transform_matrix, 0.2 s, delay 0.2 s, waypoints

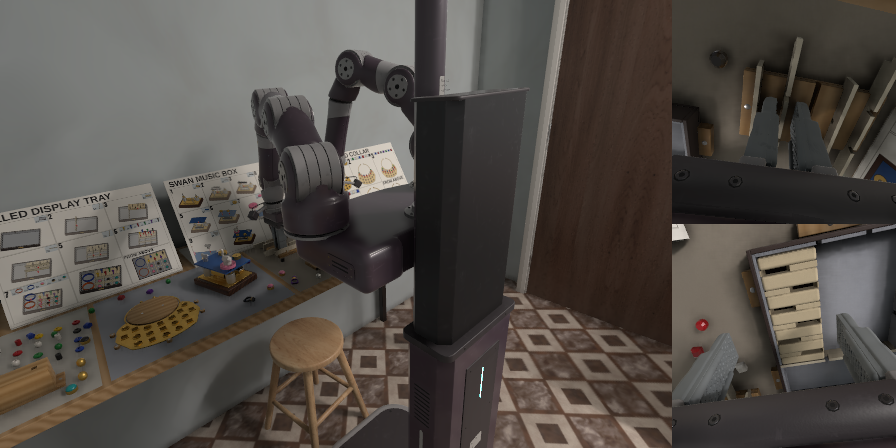R 393 -113 75, 0 1 -100, -100 -1 0, 94. L 499 53 31, 0 0 -100, 100 1 -1, 16. Base. Camera -462 536 497, 74 -56 -36, -62 -78 -7
right matrix: 0.005 -1.000 0.003 0.393 -1.000 -0.005 0.011 -0.113 -0.011 -0.003 -1.000 0.075; gripper: 0.094
left matrix: -0.010 1.000 -0.005 0.499 1.000 0.010 -0.005 0.053 -0.005 -0.005 -1.000 0.031; gripper: 0.016
base: 0.000 0.000 0.000

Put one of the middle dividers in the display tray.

right matrix: 0.006 -1.000 0.005 0.393 -1.000 -0.006 0.014 -0.113 -0.014 -0.005 -1.000 0.074
left matrix: -0.001 1.000 -0.006 0.499 1.000 0.001 -0.005 0.053 -0.005 -0.006 -1.000 0.032; gripper: 0.000
